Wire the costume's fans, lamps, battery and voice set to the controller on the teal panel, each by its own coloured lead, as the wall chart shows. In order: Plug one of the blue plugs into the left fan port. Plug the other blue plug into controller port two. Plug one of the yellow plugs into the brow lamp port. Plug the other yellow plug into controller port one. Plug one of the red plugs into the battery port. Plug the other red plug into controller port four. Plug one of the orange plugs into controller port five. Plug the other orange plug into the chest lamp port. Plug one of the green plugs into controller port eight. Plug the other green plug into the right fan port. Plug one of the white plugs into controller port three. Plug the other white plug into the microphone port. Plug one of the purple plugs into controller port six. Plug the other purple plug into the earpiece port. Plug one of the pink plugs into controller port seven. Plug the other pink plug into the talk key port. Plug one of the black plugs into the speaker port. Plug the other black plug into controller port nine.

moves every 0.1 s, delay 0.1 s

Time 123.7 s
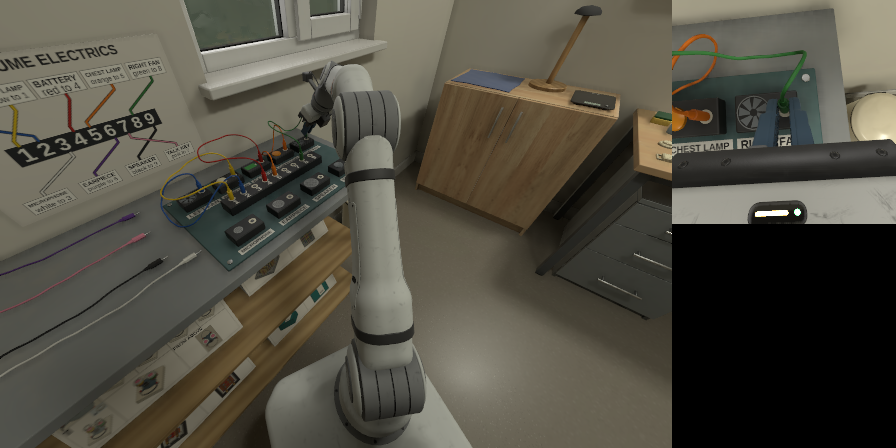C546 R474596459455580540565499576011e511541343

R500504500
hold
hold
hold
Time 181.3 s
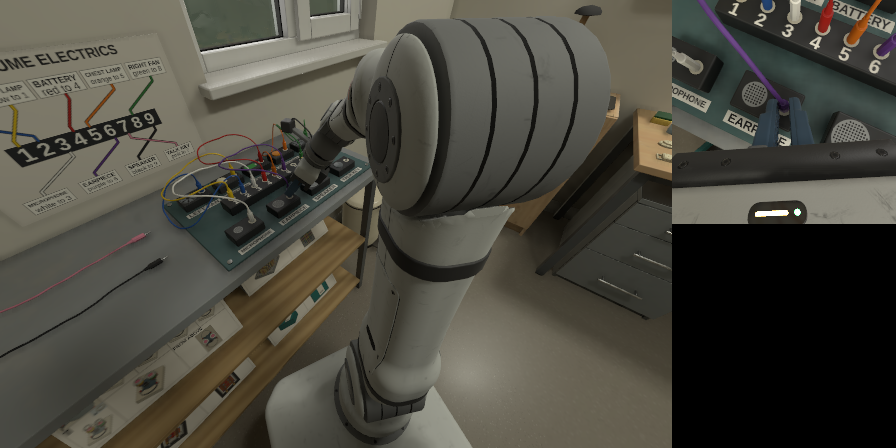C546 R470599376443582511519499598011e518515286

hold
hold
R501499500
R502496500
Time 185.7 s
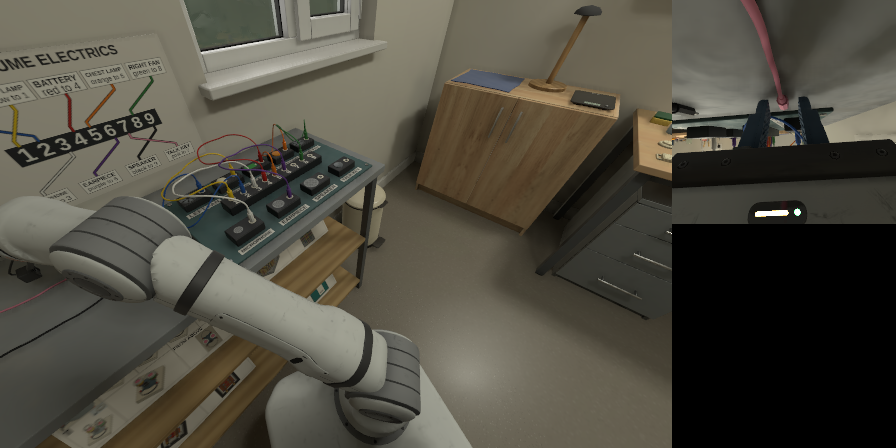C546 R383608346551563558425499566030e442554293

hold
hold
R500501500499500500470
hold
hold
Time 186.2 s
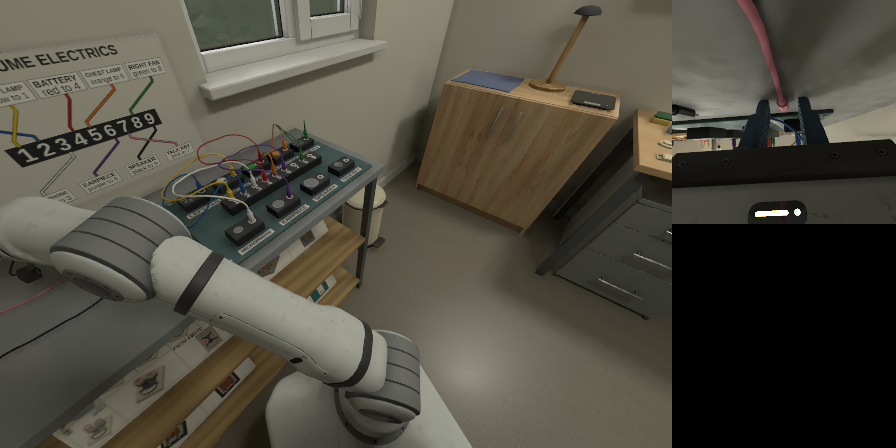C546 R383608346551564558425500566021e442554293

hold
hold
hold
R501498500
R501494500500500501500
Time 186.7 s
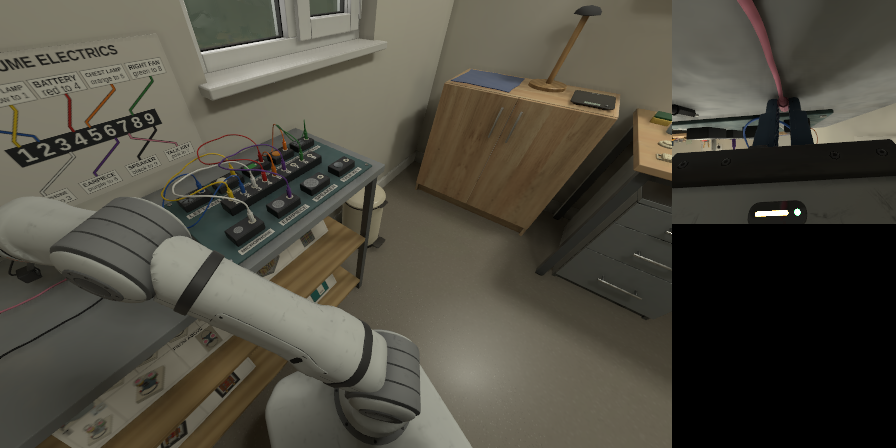C546 R383608346551564558425500566010e442554293

R501483501500502503500
R502469501500505507500
R505456503499508511500
R509448504499511515500
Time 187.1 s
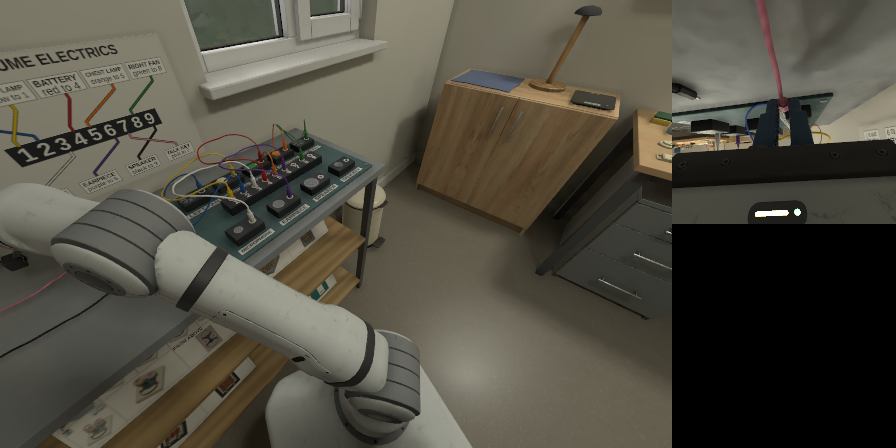C546 R384596347548569554430493571010e446550294

R513447508499512517500
R519448511499513518500
R525452515499513519500
R531458518499513519500
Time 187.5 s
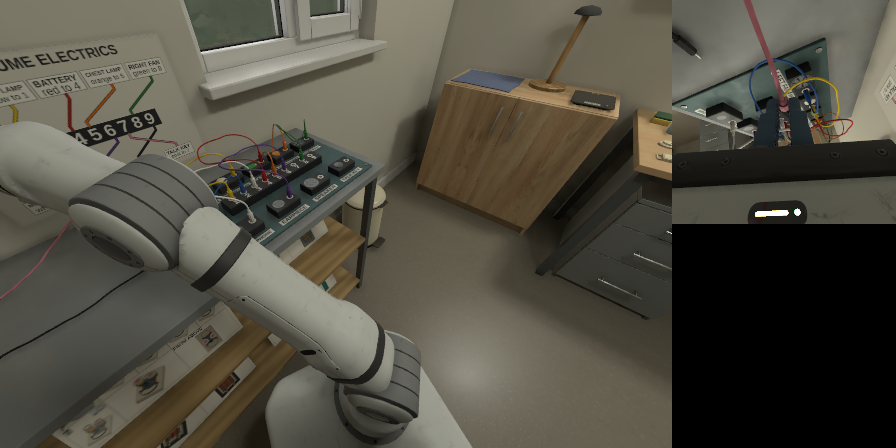C546 R391574351537581545448478583011e457539296

R537467522498513518500
R542477526498513518500
R546486528499513519500
R548493529499513519500
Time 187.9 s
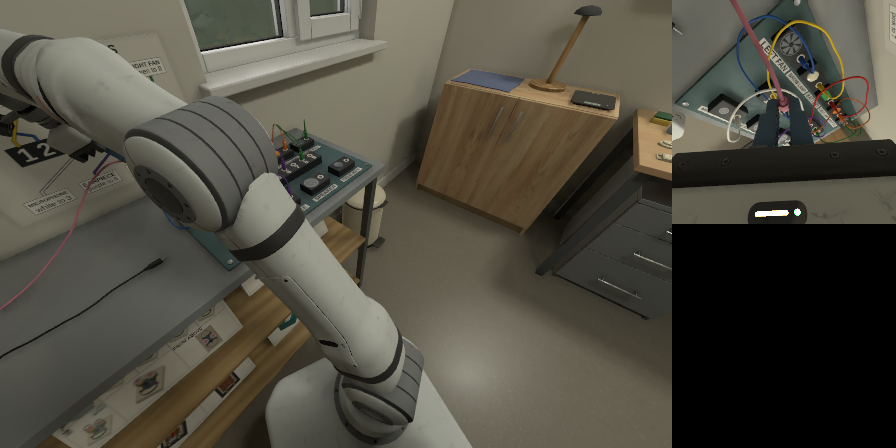C546 R409564362521590537472469591010e478527298

R549497529499513518500
R549500530499513518500
R549500529499513519500
R549500530499513519500
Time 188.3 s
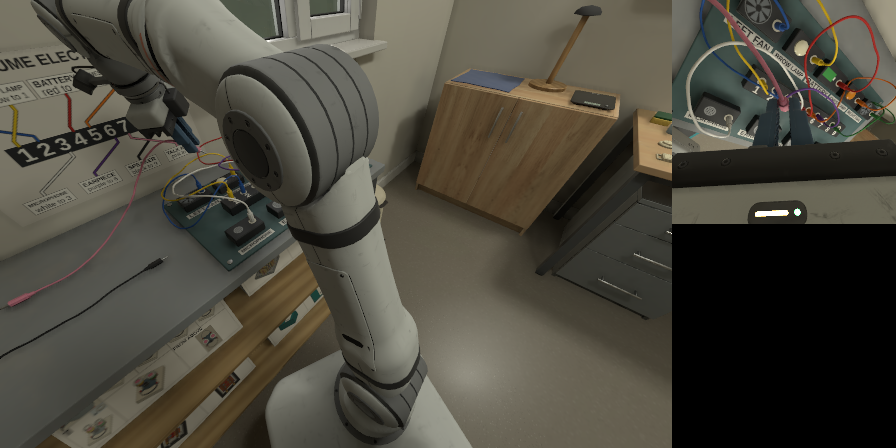C546 R430564374502594533499467594010e498519295

R549500530499513518500
R549500530499513518500
R549501530499513518500
R548502530499513518500
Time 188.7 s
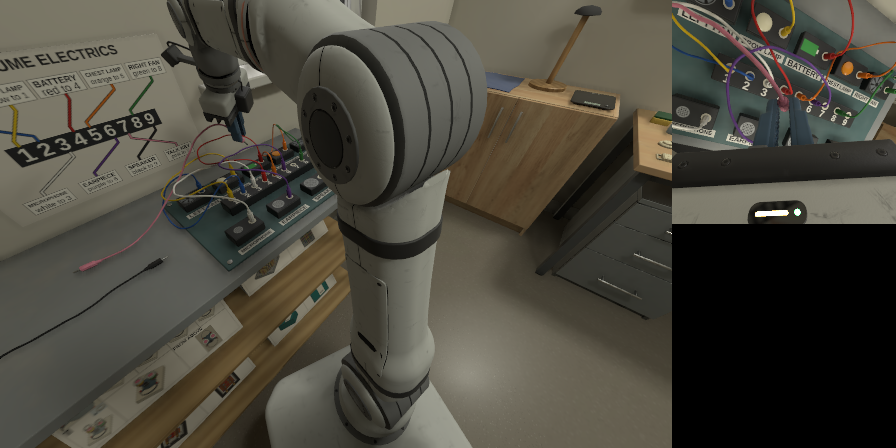C546 R450564387483593533525472593010e511516290

R547505530499513518500
R546510528499513518500
R541521525499513518500
R535533522499514518500
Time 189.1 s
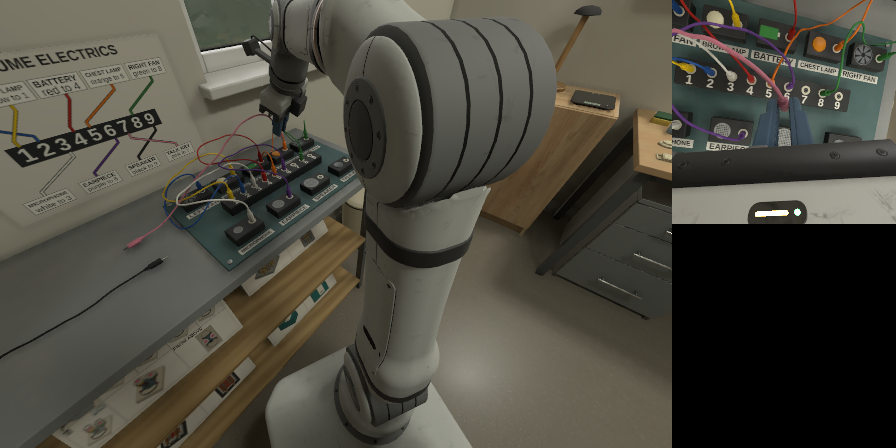C546 R469569399465586536548484586010e516515289

R525541518499513517500
R515546514499510514500
R502542514500507510500
R490532517500505506500
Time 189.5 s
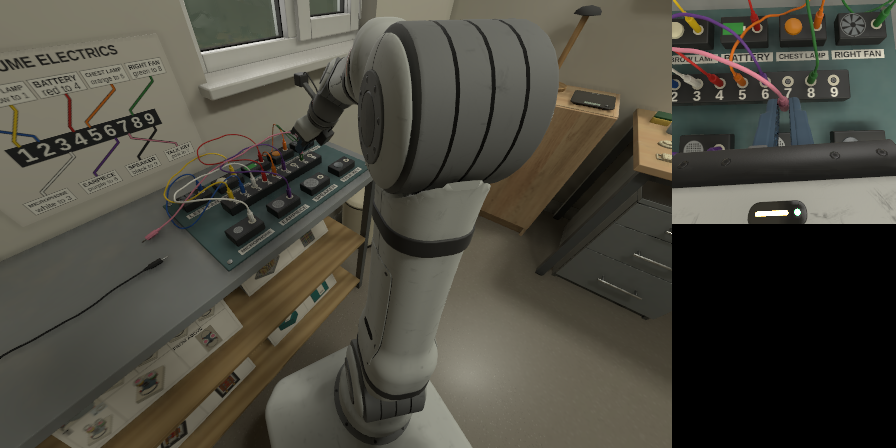C546 R476587406453578541563497578010e517516294

R482519518
R481508517500501501500
R485503512
R491504507
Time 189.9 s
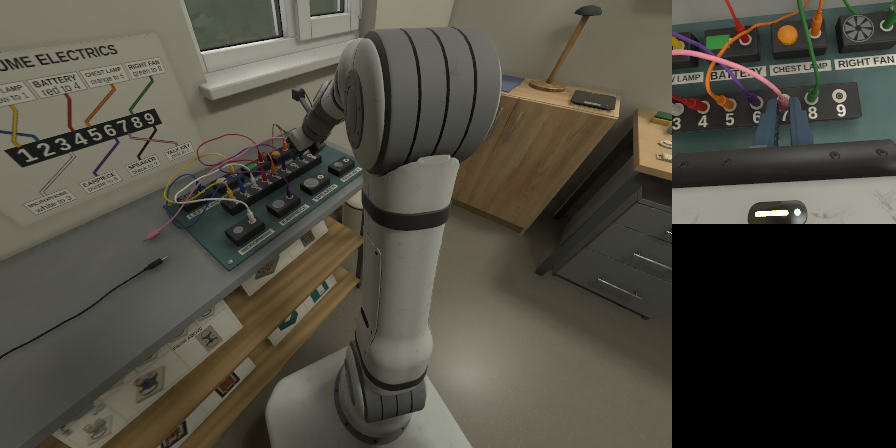C546 R469593413452577542565499576011e515518302

R496505503
R499506501
R500506500
R500505500
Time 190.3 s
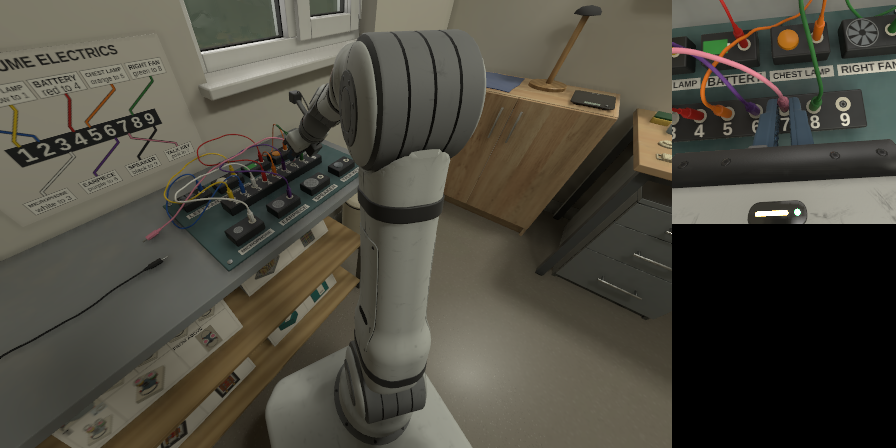C546 R468595414452577542565499576010e514518304

R500504500
hold
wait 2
R500504500
R500507500
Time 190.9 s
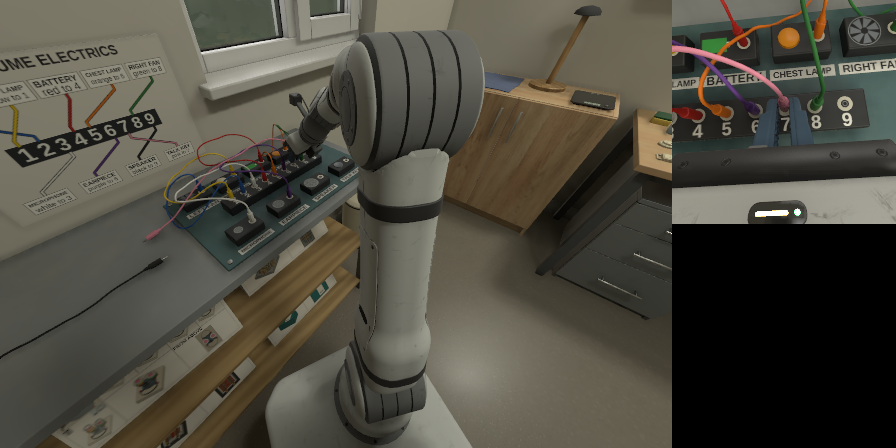C546 R468596414452577542565499576010e514519304

R500511500499500499500
R500511500
R500511500497500498500
R500510501497500497500
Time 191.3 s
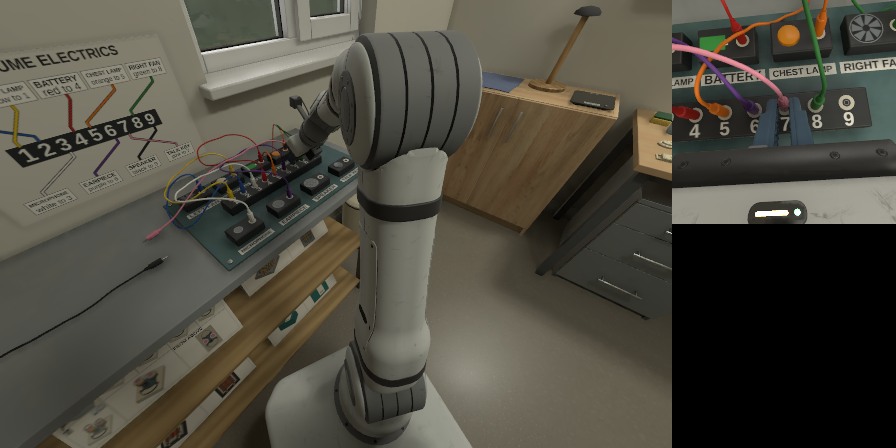C546 R468598414452576543565499576010e514519305

R500503500499500498500
R500499500500500500500
R500499500500500501500
hold
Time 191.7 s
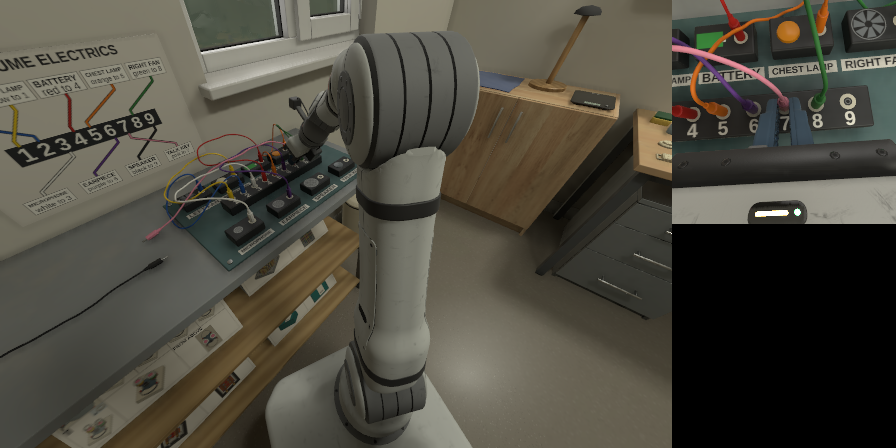C546 R468598414452578541565499576010e514519305

hold
R500499500501500500520
hold
R500499500500500500500
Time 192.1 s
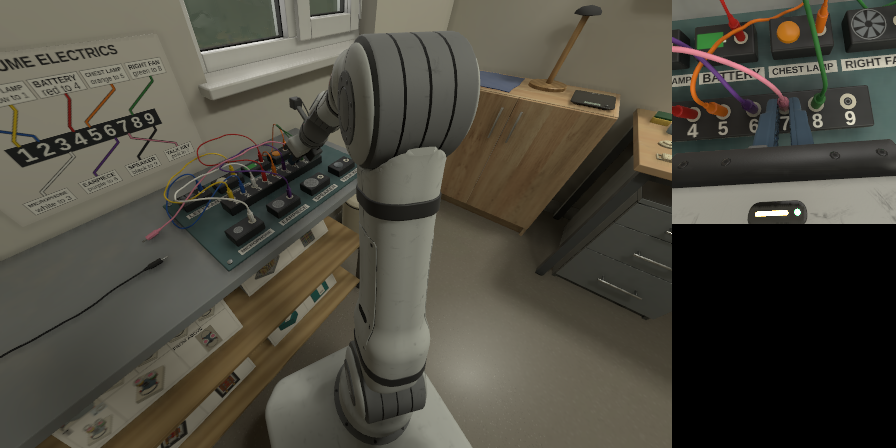C546 R468598414452577542565499576017e514519304

hold
R500499500
R502496499
R504491496
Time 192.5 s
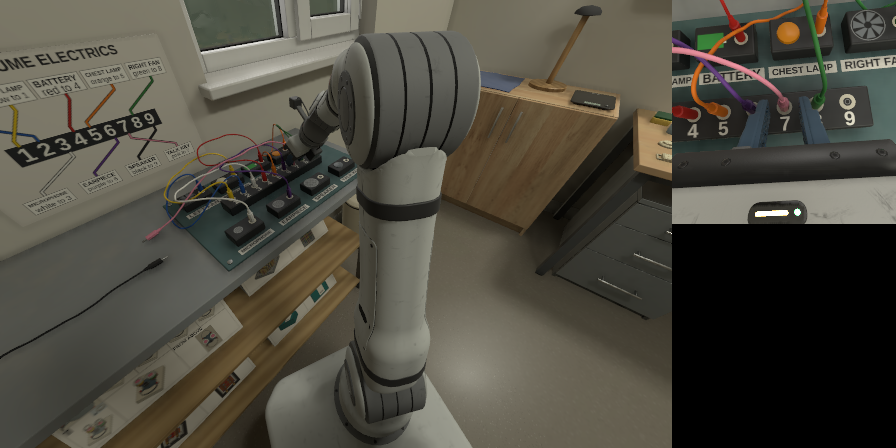C546 R468598414452577542565499576030e514519304

R507480493499501500500
R508469490497502500500
R503459488494505500500
R495455487490508501500
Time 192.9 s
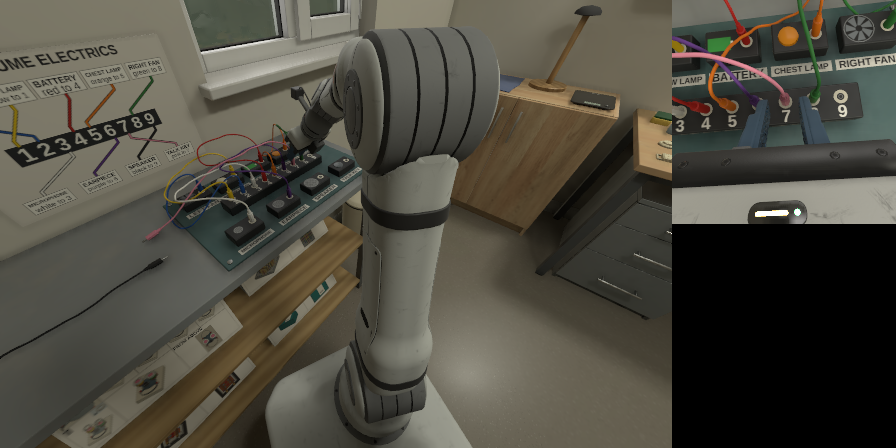C546 R471588410453578541567501575030e516517298

R486459485486512501500
R480467482483514501500
R474475478481515501500
R471482476481516501500
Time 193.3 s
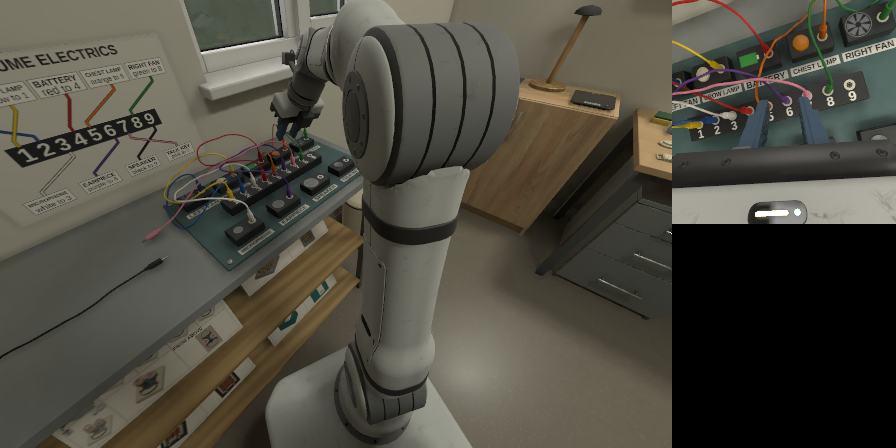C546 R464571403459585532579516559030e514517296

R468490475481516501500
R467495474481516501500
R466498473481515501500
R466499472481515501500
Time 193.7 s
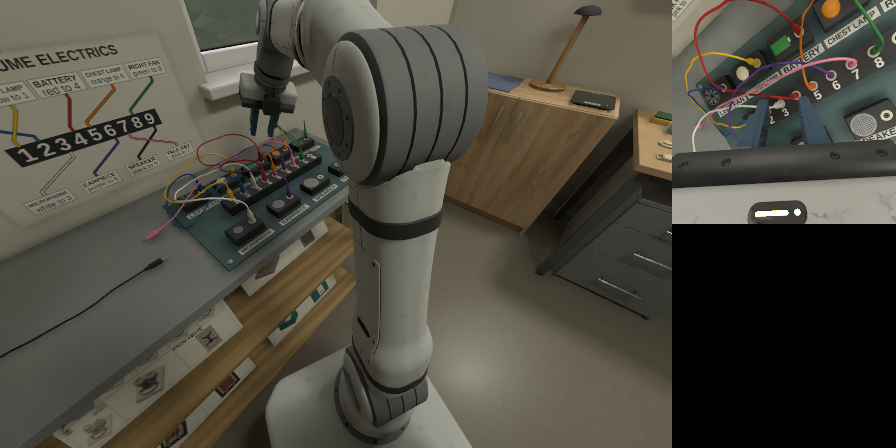C546 R451567393463592516590530533030e510518299

R466499472481516501500
R466499473482516501500
R466499473482515502500
R466499473481515502500
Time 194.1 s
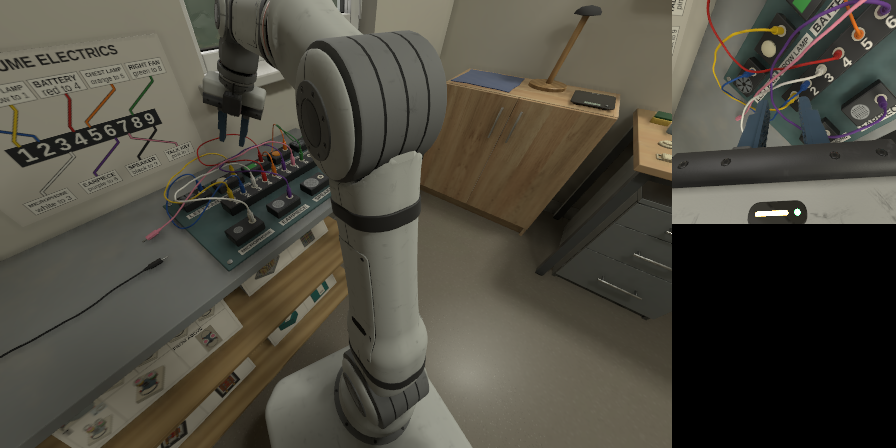C546 R436567381464593500593536502030e504519302

R467499474481516501500
R466500474481516501500
R467500474482516502500
R467502474482515502500
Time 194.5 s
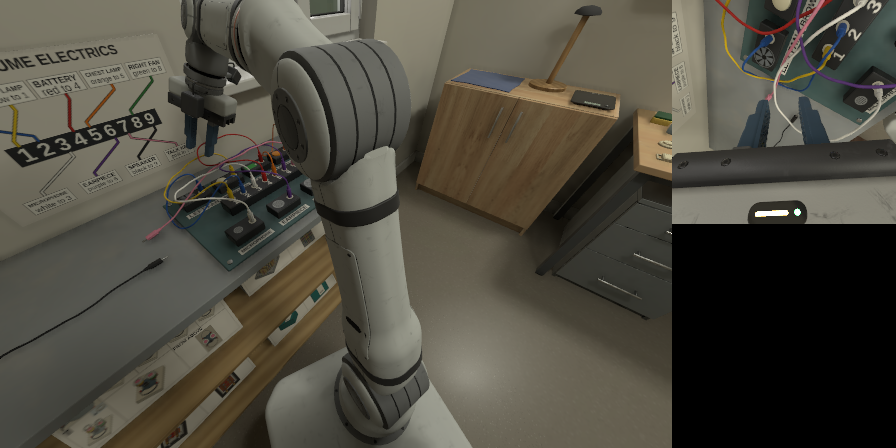C546 R422567370461590483589534471030e499521305

R469508476481515501500
R471516478481516501500
R476524482482516501500
R480529484482516502500
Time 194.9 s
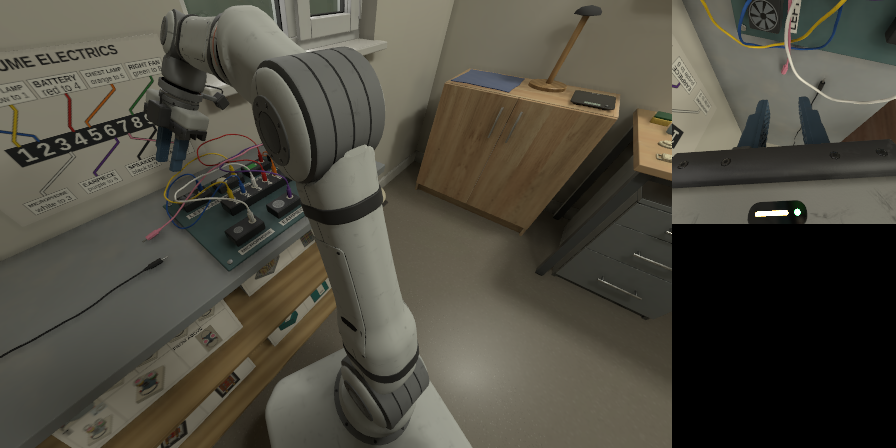C546 R409572360454583470579523443030e495522306

R484536488482516502500
R488539491482515501500
R492542494485512501500
R494543497489510501500
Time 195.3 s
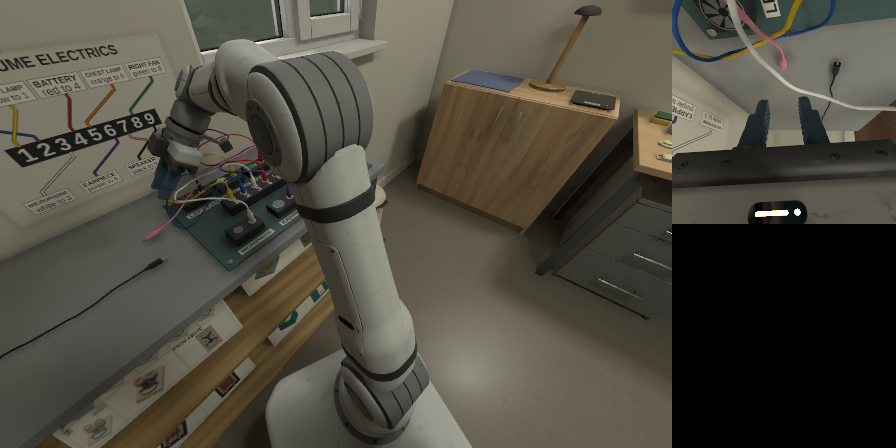C546 R403587355445573461564507423030e493524309

R497533498493506500500
R499521499497503500500
R500510500
hold
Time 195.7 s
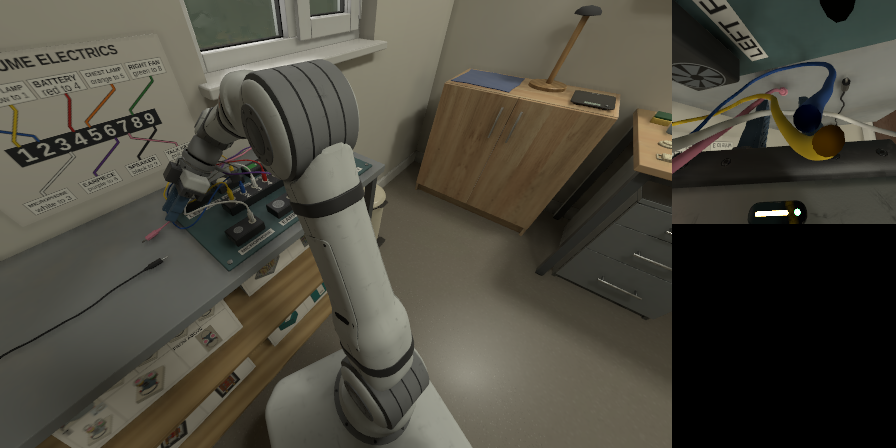C546 R401600354441570459557500418030e491525311

hold
hold
hold
hold
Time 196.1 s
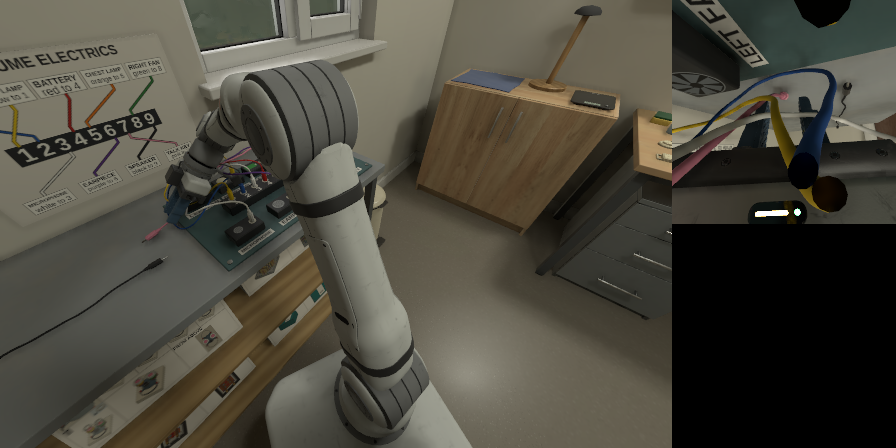C546 R401600354441570459557500418030e491525311

hold
R493503495
R485506490
R478510485500501500500
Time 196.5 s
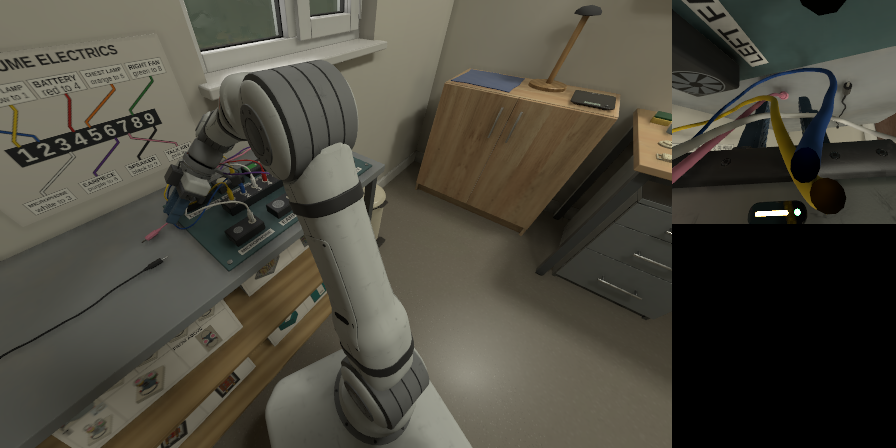C546 R399601353441570459557500418030e489526311

R476512484
R482514488500501500500
R490514494
R496510497
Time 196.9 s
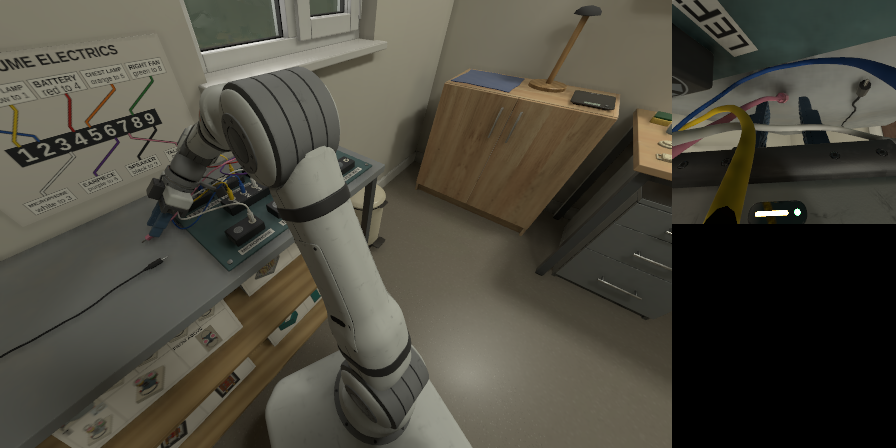C546 R391606347441570460556500417030e485527311

R498506499
R500503500
hold
hold
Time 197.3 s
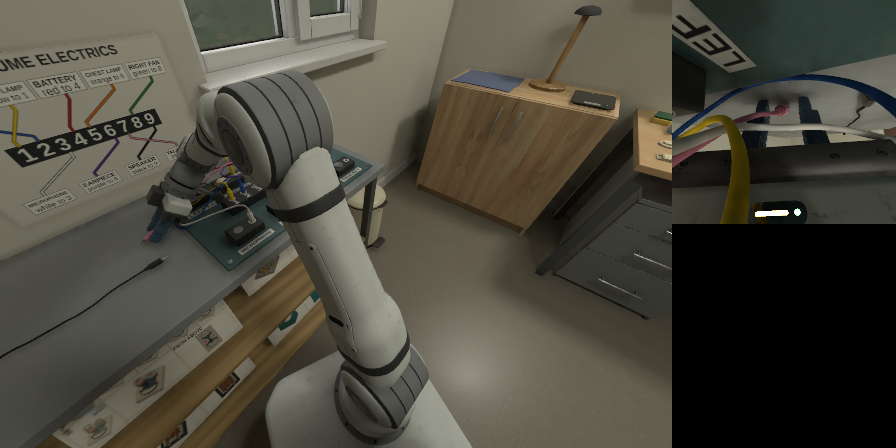C546 R390608347440570460556500417031e485528311

hold
hold
hold
R499500499499497500500
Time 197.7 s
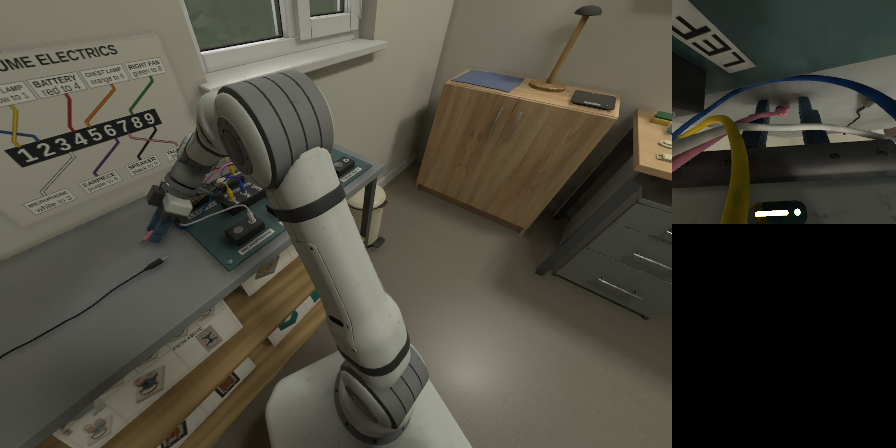C546 R390608347440569460556501417031e485528311

R498499499499494500500
R497499499500493500500
R497499499501494500500
R498500499500496500500
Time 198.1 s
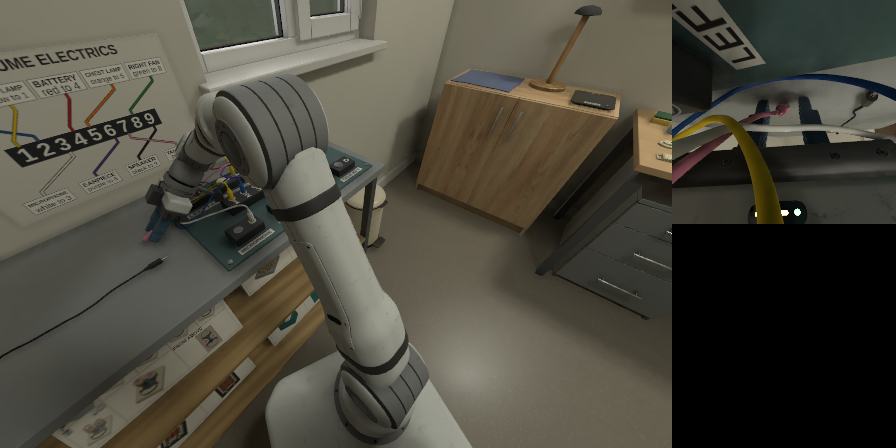C546 R390608347444569455563500422030e483530313

R498502500
R499502500
hold
hold
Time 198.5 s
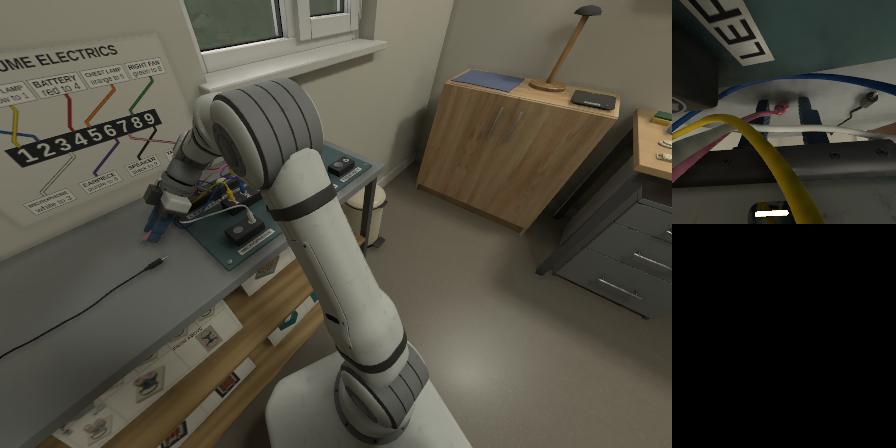C546 R389608347445569454564500424030e482530314

hold
hold
hold
R499501500500500500470
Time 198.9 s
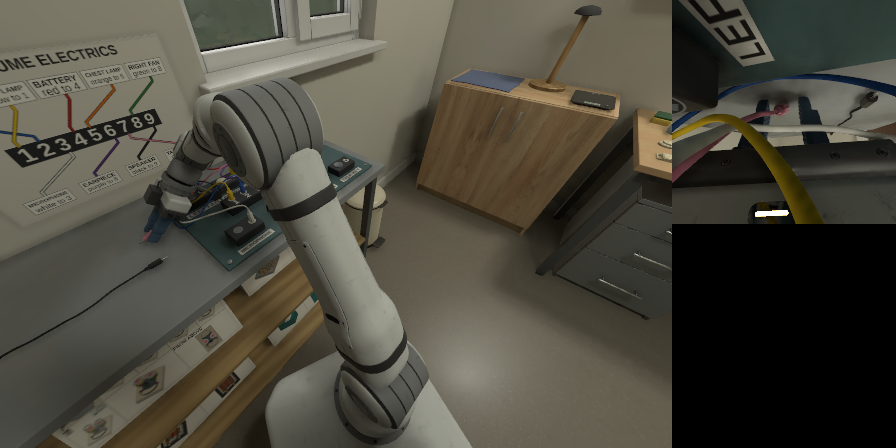C546 R389608347445569454564500424030e482530314

hold
hold
hold
hold
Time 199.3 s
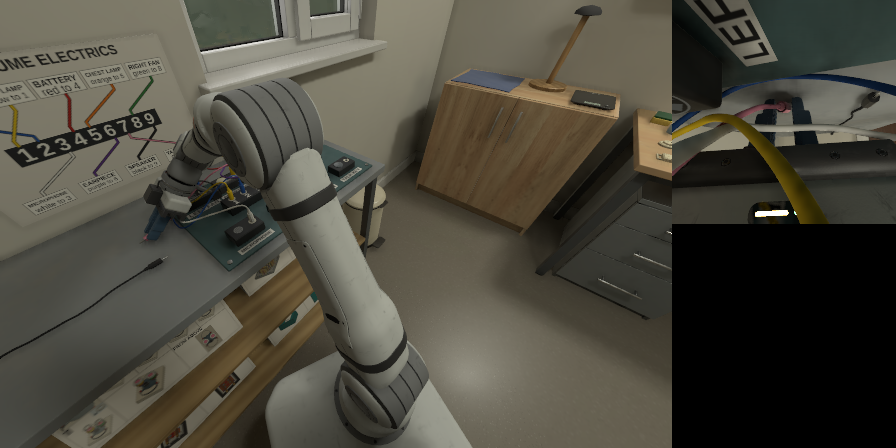C546 R389608347444569454564501423012e482530314

hold
hold
R500497499
R500491499501499499500
R501475500502498500500
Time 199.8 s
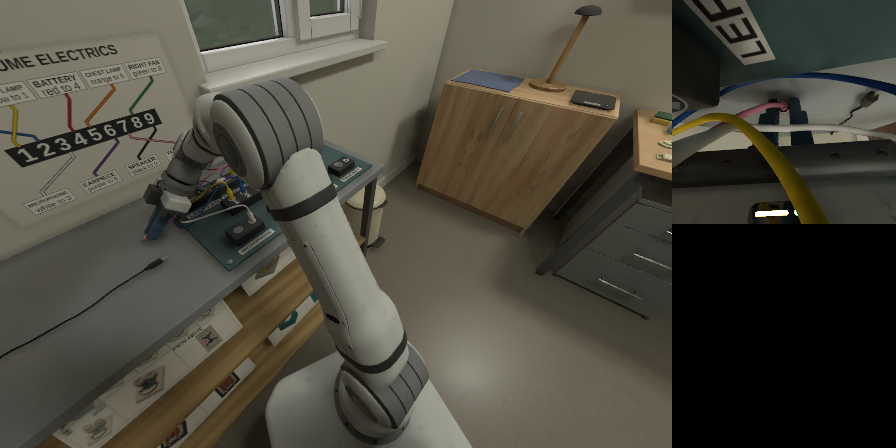C546 R389607347445570454565500424011e482530314

R502460501504496500500
R505448502507492500500
R508442504510489500500
R515441508513486500500
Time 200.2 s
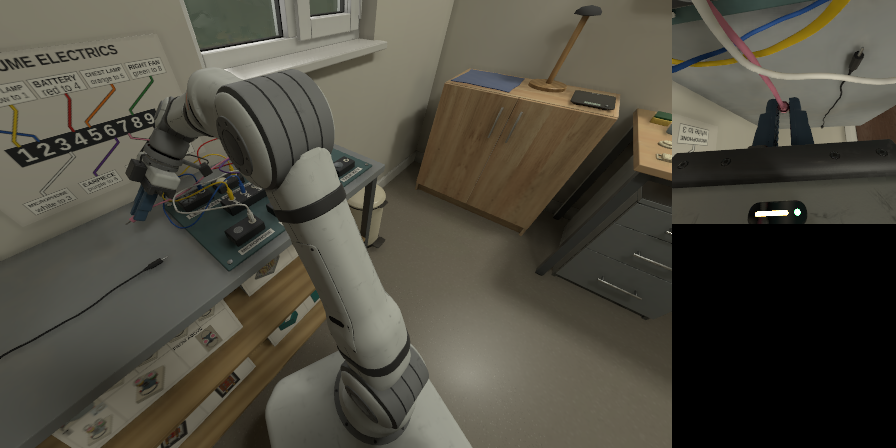C546 R391587348450574455572508431011e486527310

R521443512514484500500
R530453518515484500500
R537464524515484500500
R545477528515484500500
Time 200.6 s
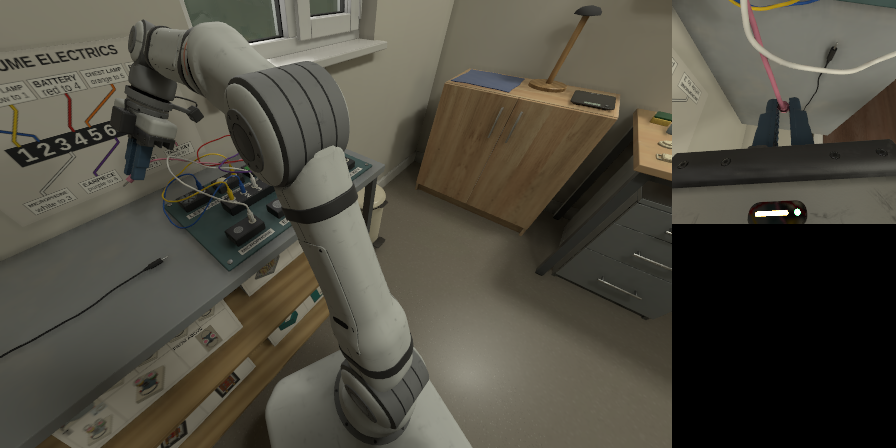C546 R403566355459583462586521453011e490525309

R550489532515484499500
R554497534515484499500
R555500535515484500500
R556502535515484500500
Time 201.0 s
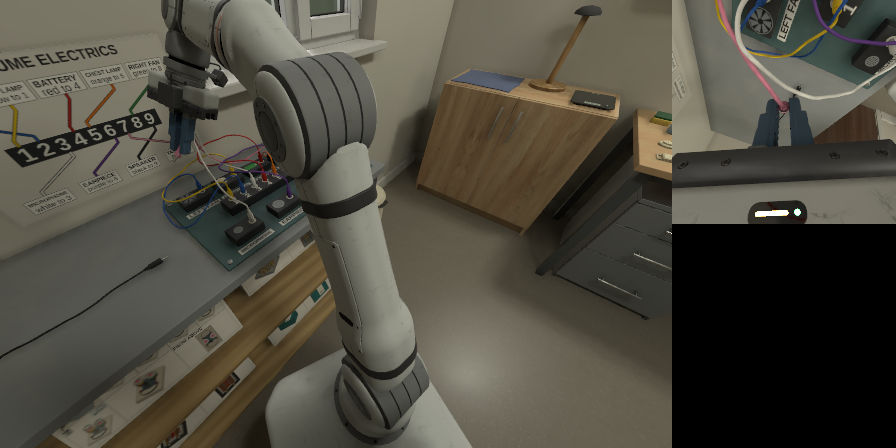C546 R425563369467590473594528479011e497523309

R555502535515484499500
R555502535515484499500
R555502536516484499500
R556502536516484500500
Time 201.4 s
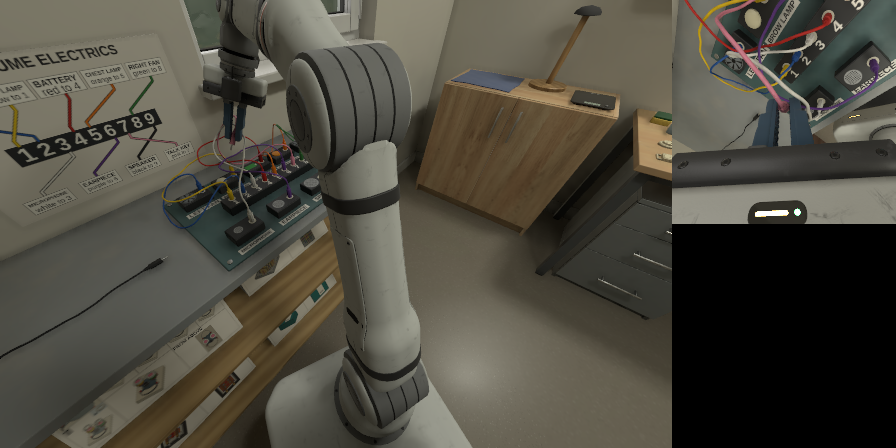C546 R449564384472595486595529508011e504521309

R555502536516484500500
R555502536516484499500
R555502536516484499500
R555502536515484500500
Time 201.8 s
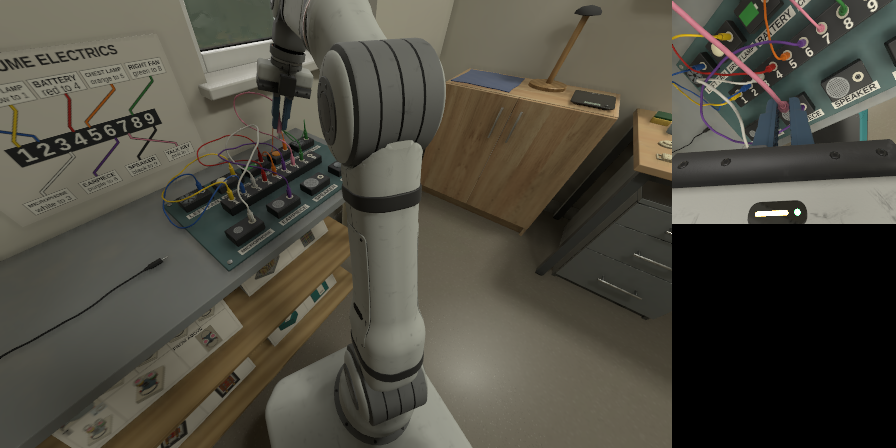C546 R472564399474597501590524536011e511520309

R555503537515484500500
R554507536516484500500
R552513535516485500500
R546525531516485499500
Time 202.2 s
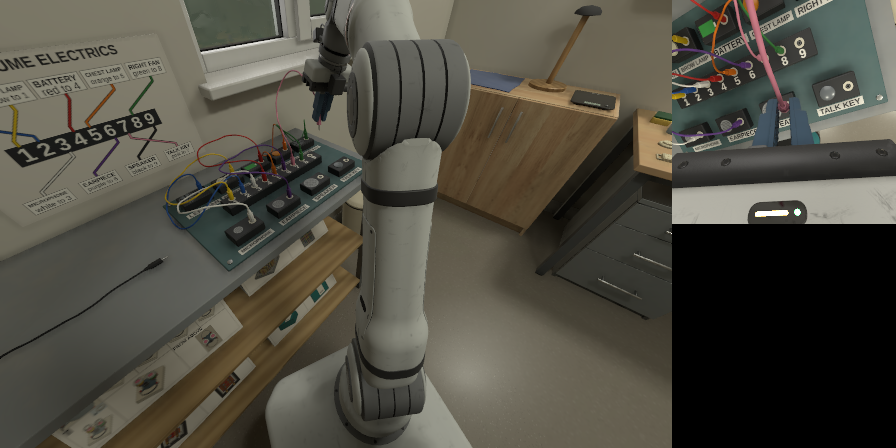C546 R495566414472595516579514560011e518521312

R538538526515485499500
R528548519513488500500
R518553512509492500500
R509546506506495500500
